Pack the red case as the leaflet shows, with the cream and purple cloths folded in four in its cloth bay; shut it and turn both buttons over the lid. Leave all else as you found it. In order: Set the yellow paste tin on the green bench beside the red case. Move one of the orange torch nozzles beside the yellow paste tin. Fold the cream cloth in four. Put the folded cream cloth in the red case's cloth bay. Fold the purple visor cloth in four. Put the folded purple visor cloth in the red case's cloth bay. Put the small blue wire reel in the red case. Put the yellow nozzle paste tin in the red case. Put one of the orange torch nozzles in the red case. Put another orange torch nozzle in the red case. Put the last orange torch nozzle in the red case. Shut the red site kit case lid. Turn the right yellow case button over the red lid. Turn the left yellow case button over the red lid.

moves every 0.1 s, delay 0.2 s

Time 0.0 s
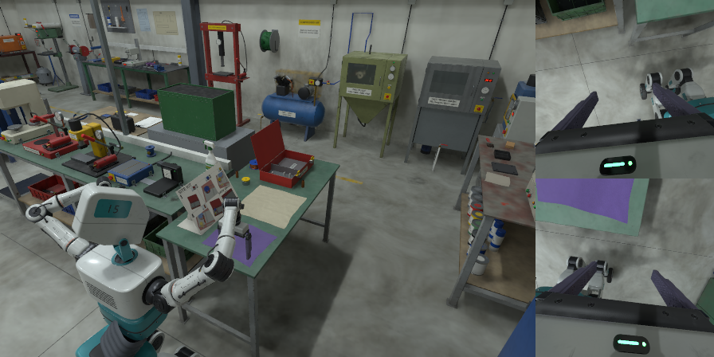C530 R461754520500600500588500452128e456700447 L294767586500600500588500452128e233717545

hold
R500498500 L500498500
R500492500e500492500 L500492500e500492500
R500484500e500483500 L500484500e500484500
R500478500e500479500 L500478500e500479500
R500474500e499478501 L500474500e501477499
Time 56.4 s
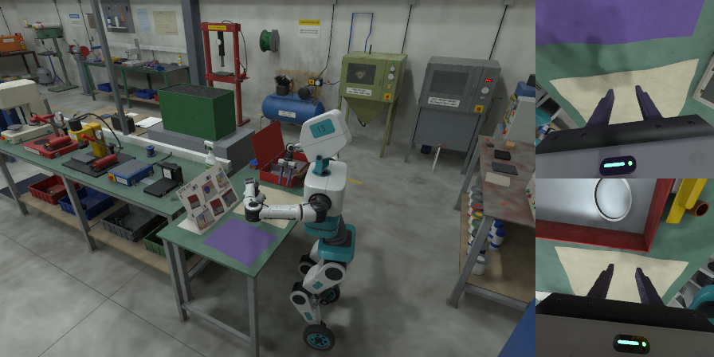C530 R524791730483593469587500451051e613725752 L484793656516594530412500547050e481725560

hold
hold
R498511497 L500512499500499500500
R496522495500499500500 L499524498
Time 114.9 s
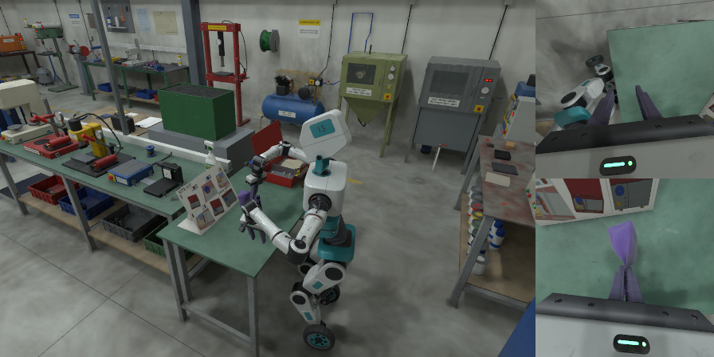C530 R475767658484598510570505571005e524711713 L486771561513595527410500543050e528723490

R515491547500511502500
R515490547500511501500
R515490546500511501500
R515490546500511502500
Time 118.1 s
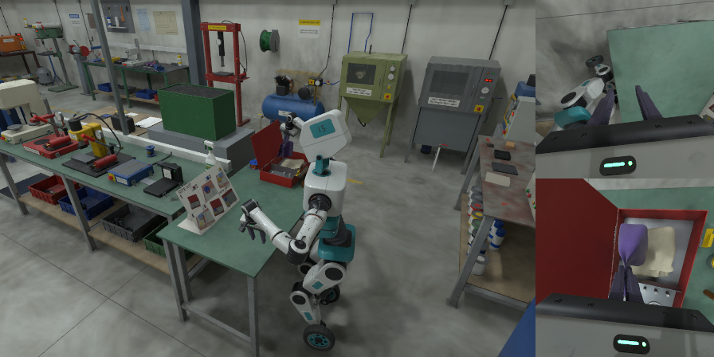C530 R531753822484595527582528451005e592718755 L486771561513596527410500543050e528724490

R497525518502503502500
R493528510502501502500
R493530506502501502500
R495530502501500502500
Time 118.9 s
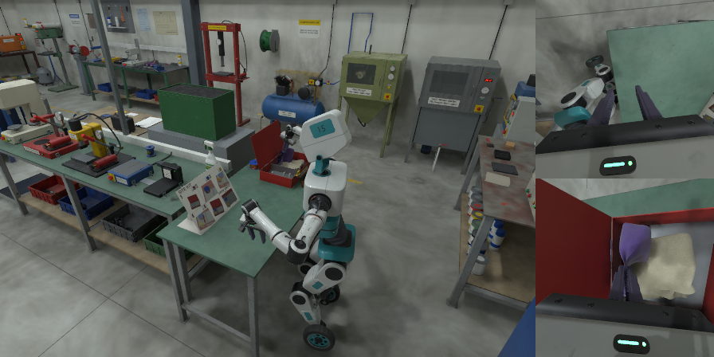C530 R530776834481593532577534446005e590723755 L486771561513595527410500543050e528724490

R517522487501500503500
R519520486501500502500
R520518486
R521516486500500501500
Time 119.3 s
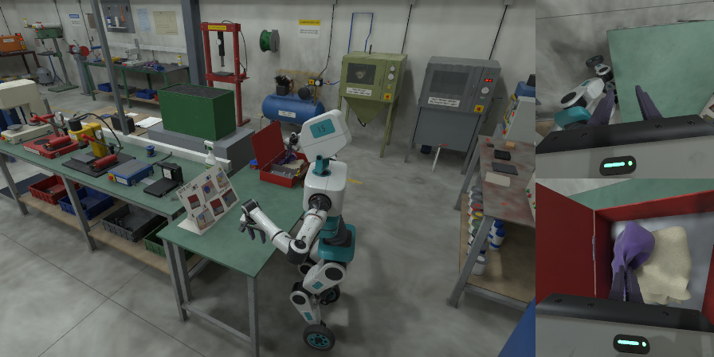C530 R537787829477591535575539447005e604725754 L486771561513595527410500543050e528724490

R522516485
R521515485500499502500
R518513487500500501525
R511508492
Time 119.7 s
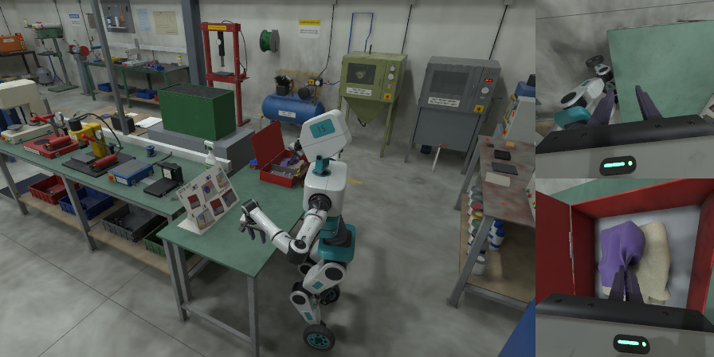C530 R546794823476590536575540447005e617725750 L486771561513596527410500543050e528724490

R504504497499500500500
hold
hold
R499499500
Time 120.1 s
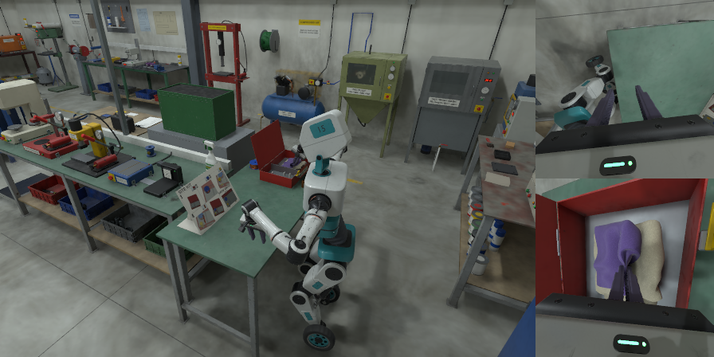C530 R550797820475590536574541447013e624723748 L486771561513596527410500543050e528724490

R500498499
R504493497500500499500e506502498
R509487494499500498500e509502496
R516488490498500496500e509501496
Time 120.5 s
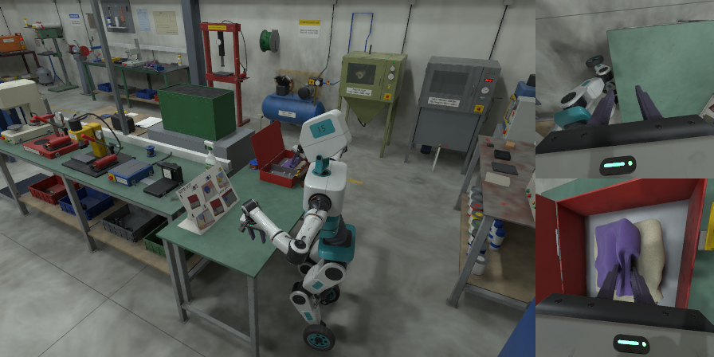C530 R550796819476590535574541447030e624724748 L486771561513596527410500543050e528724490

R522492489497500494500
R521488491496500494500
R517479493497500495500
R509466496498500497500
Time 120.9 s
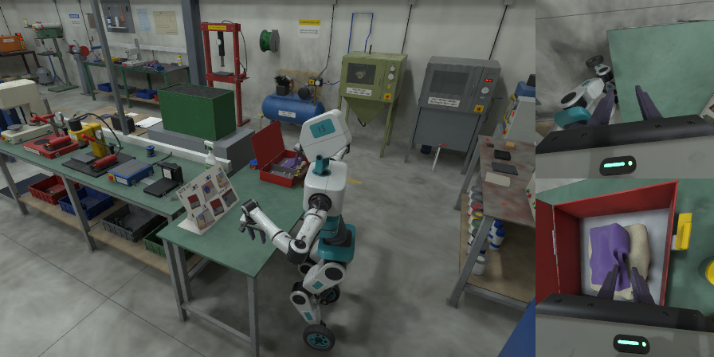C530 R558791815482593532577534446030e628724746 L486771561513596527410500543050e528723490

R503456499
R500459500
R500469501
R499483501
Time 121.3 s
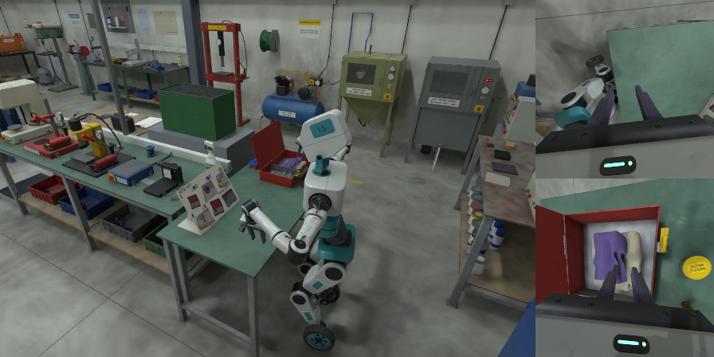C530 R561775814484594530578530445030e629723745 L486771561513596527410500543050e528723490

R499494500
hold
hold
R503498489497500500520
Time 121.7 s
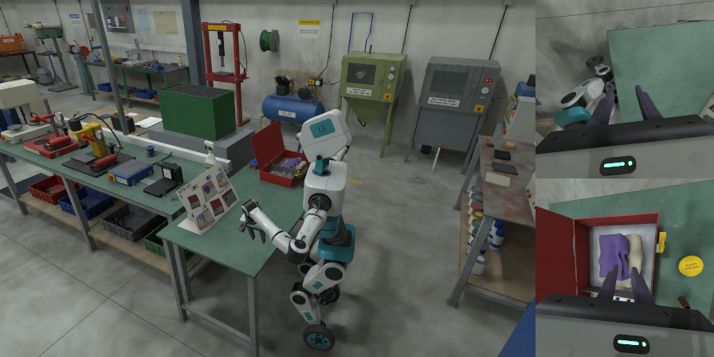C530 R561769814485594530578530445030e627723746 L486771561513596527410500543050e528723490

R507496476494501501500e509503496
R511500463490501502500e518504490
R513506454487501503500e522504487
R514508449485501503500
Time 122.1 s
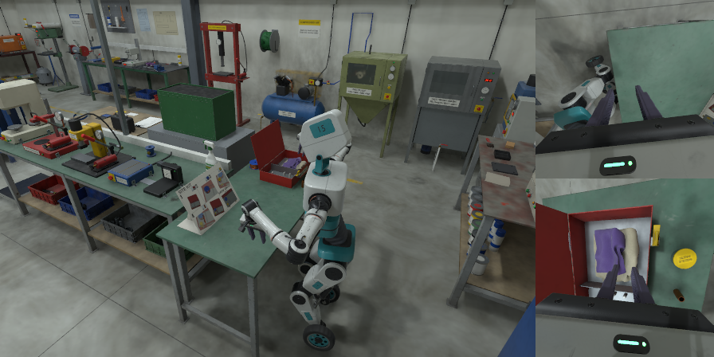C530 R563768807484596524577528443030e629723745 L486771561513596527410500543050e528723490

R514507447484500503500
R514505447484499503500
R515504447483499504500e522505483
R515504447483499504500e522508480
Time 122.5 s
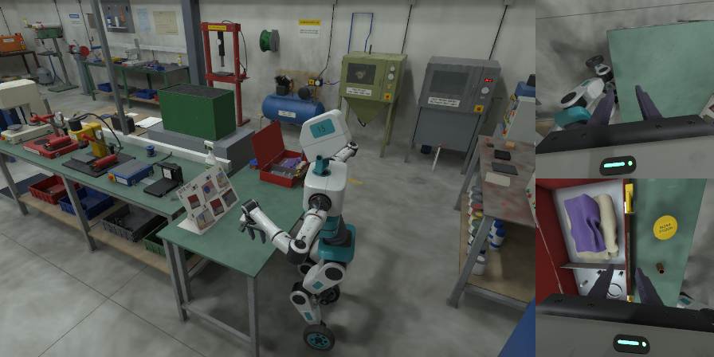C530 R569771785479598504576519437050e639724738 L486771561513596527410500543050e528723490

R515503447483499504500e519508481
R515501447483499504500e519508479
R515500449484499504500e518508478
R513501456487499503500
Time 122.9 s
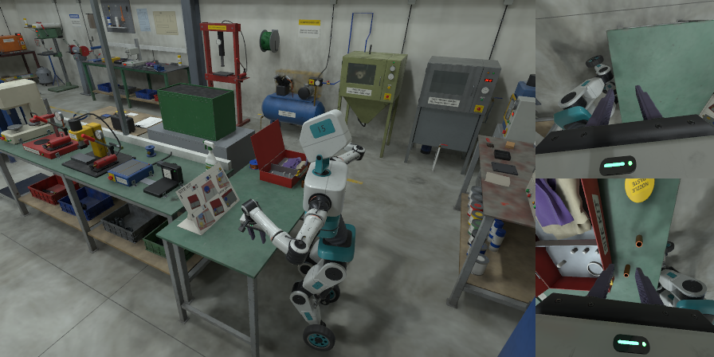C530 R575772762473594481576508435050e649727730 L486771561513596527410500543050e528724490

R509503465489499503500
R505502480
hold
hold
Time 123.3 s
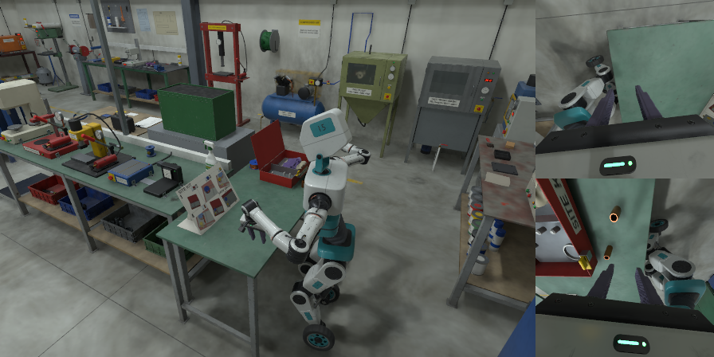C530 R580773744469588465576501435050e656730720 L486771561513595527410500543050e528722490

hold
B499500498
B498500494
B496500487
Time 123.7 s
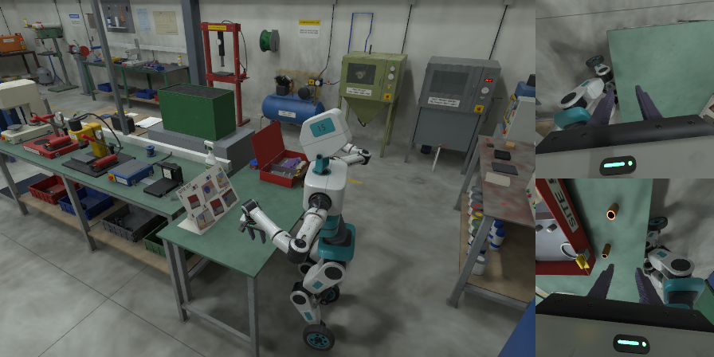C530 R580773744469588464576500435050e656730720 L486771562513596527410500543050e528722490

B493500479
B490500471
R501500500 B487501464
R501500500 L500500501 B485501458
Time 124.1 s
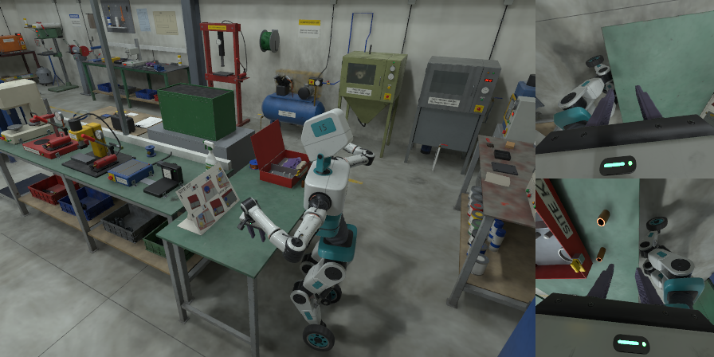C530 R589773744467588466573500432050e662730717 L486771566514595526412500548050e525722492

B484501452
B482501447
B480501441
R501500500 B478501436
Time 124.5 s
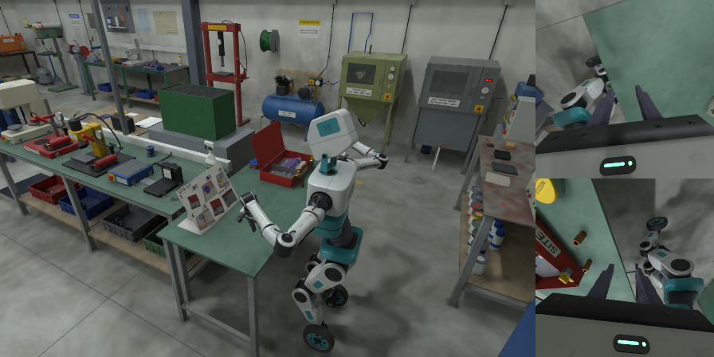C530 R612773740463588470563500422050e680730704 L486771578517595524419500559050e515722498

B477501431
B475501428
B474502424
L500500500 B473502421
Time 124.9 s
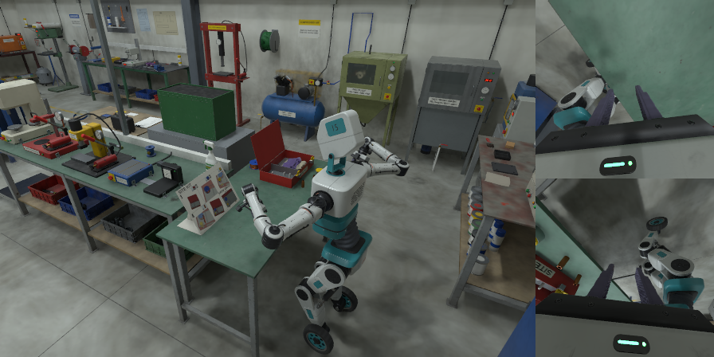C530 R646773729458588478546500411050e704730681 L490771595522595520433500574050e503722511

B472502419
R500500499 B472502418
B472502417
L500500500 B472502417
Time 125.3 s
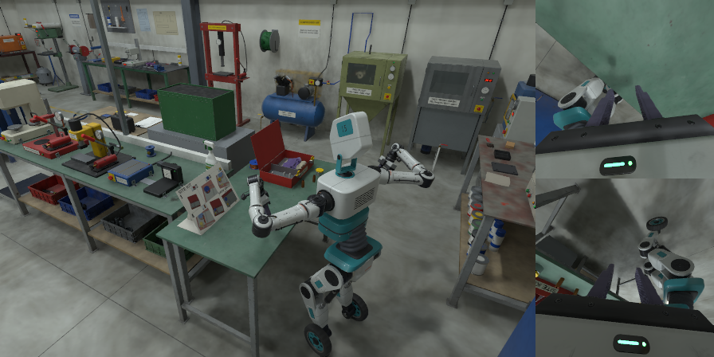C530 R683773707454588489523500403050e727730647 L499771615526596514452500588050e491722530

B471502417
B472503418
B473503420
B474502423
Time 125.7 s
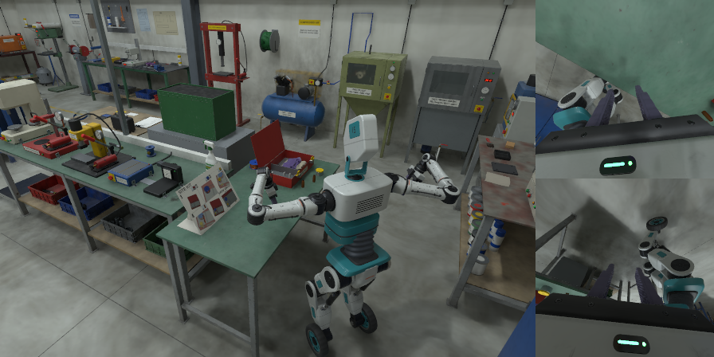C530 R714773674452588501498500400050e742730605 L513771632529596507476500597050e484722552

B474501425
B475501428
R500500500 B477501433
L499500500 B479502438
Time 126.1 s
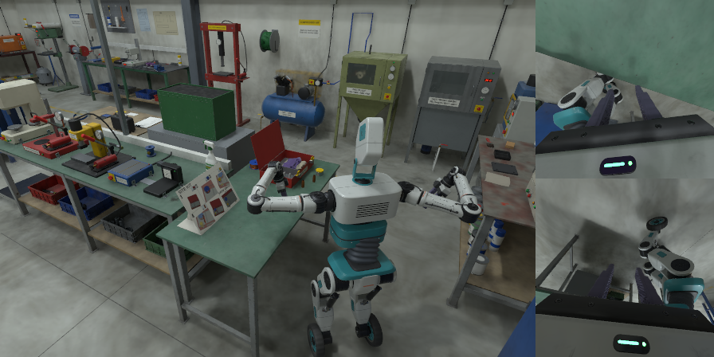C530 R735773639454588512475501403050e745730564 L530771645530596500500500600050e483722573

B481501443
B482501448
R500500501 L500500500 B484501454
B486501460
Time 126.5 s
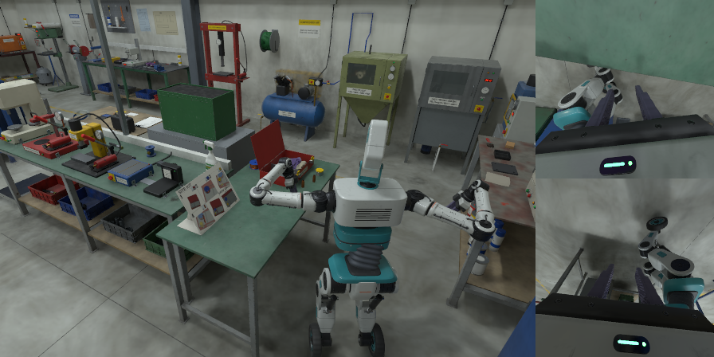C530 R745773608457588521457501410050e741730531 L544771651529596495518500598050e485722591

B489500467
B491500474
L500500500 B494500481
R500500501 B496500488
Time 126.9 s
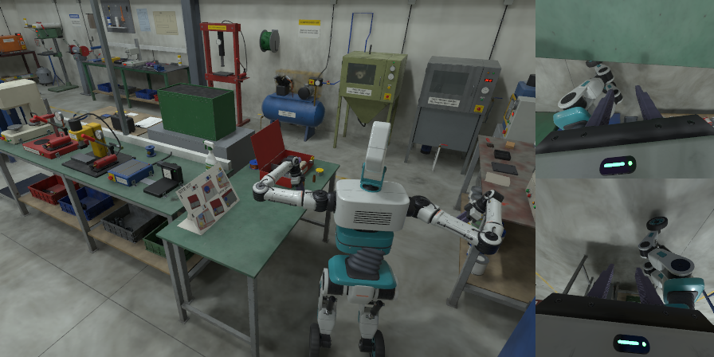C530 R748773588460588526447501415050e736730511 L554771654528596491529500596050e489722602

L499500500
R500500501 L499500500 B504500497
B513500492
B522500485
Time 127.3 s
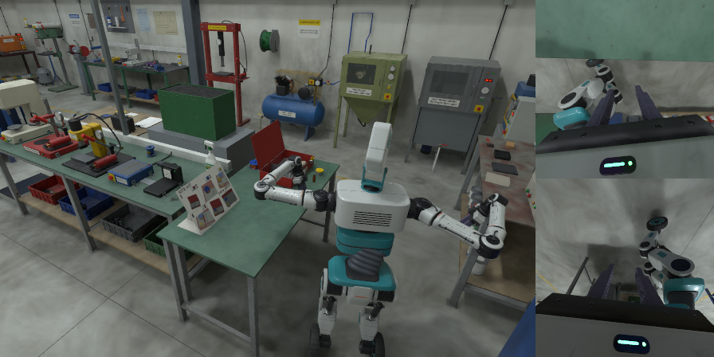C530 R749773583461588527445501417050e733730504 L556771655528596491532500595050e490722605

B531499479
B539499474
R500501500 B546499469
L501501501 B553498465
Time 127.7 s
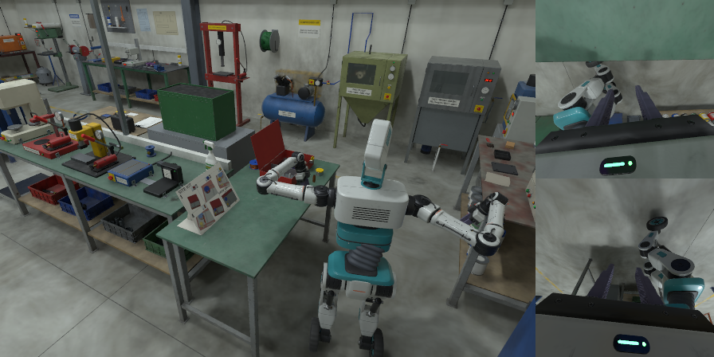C530 R751773587462588529441501420050e733730509 L563771668528596489537500593050e493722618

R500500500 B558498462
B562498459
B565497456
B568497454
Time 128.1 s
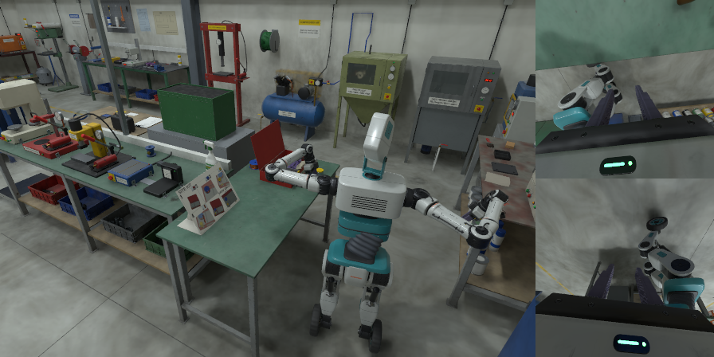C530 R759773596465588532432501427050e731730519 L580771698526596486547500588050e505722654

B569497454
B569497454
B567497455
B565497456
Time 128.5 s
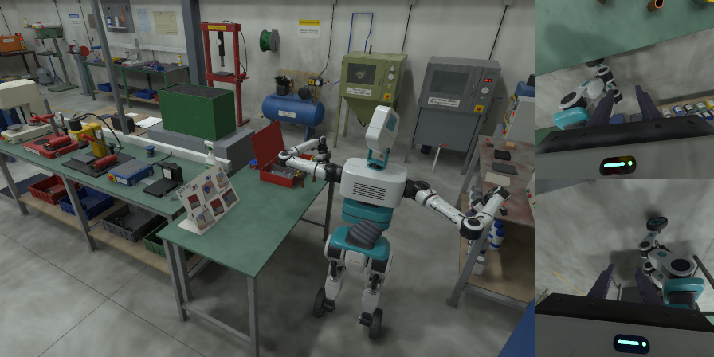C530 R769773606470588537423500437050e731730534 L606771731524595483559500581050e525722698

B561498459
B556498463
B550498467
B543499471
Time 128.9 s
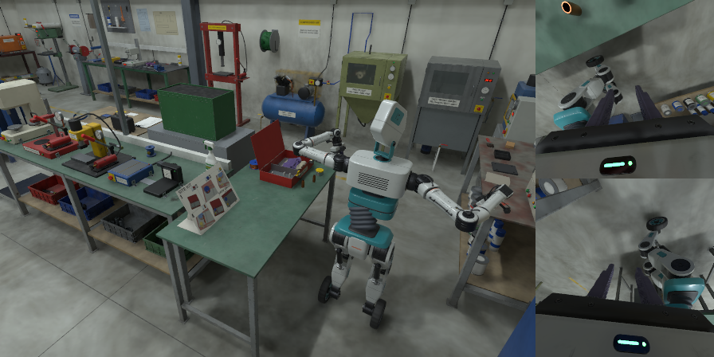C530 R780773614475588540415500447050e733730547 L635771759521596479569500573050e551722738

B535499476
B527500481
B519500487
R500500500 L499499499 B510500493
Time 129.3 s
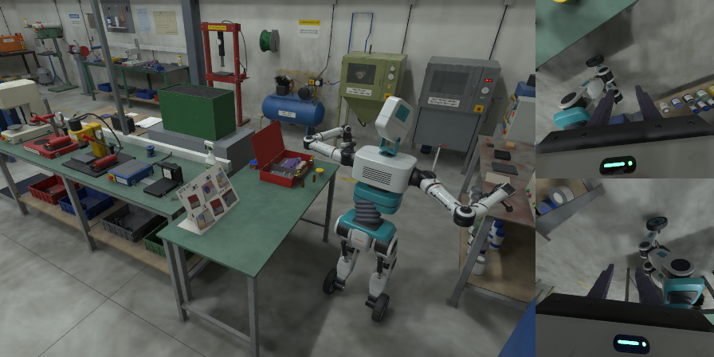C530 R787773618479588542411500455050e735730556 L655771775520595478575500567050e571722762

B504500499
B504500502
B508500505
B513500507
